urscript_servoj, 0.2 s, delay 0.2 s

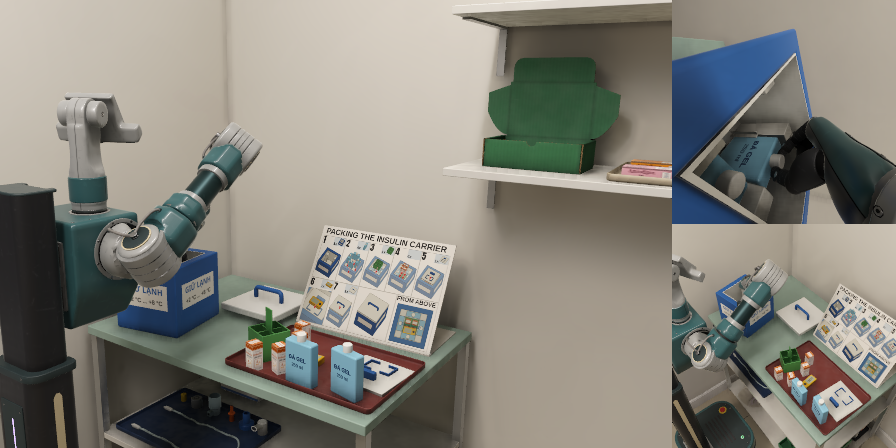R joints 126 -1 -132 105 20 -12 65, 493 216 157, 58 13 -80, -20 98 2, 8, tips 17 30 125, 17 60 126, 7 45 62, -10 43 56, -22 41 51. Torso joints 624. Base. Camera -716 -1089 677, 83 52 -22, 54 -84 2
servoj([2.1915, -0.0204, -2.2970, 1.8345, 0.3407, -0.2077, 1.1334])
rq_move(235)
set_thumb([0.017, 0.030, 0.125])
set_index([0.017, 0.060, 0.126])
set_middle([0.007, 0.045, 0.062])
set_ring([-0.010, 0.043, 0.056])
set_little([-0.022, 0.041, 0.051])
set_torso([0.624])
set_base([0.000, 0.000, 0.0000])

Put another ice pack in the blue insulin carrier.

servoj([2.1723, -0.0200, -2.2971, 1.8319, 0.3268, -0.2192, 1.1327])
rq_move(255)
set_thumb([0.019, 0.051, 0.118])
set_index([0.020, 0.038, 0.117])
set_middle([0.007, 0.044, 0.063])
set_little([-0.021, 0.041, 0.051])
set_base([0.000, 0.000, -0.0006])
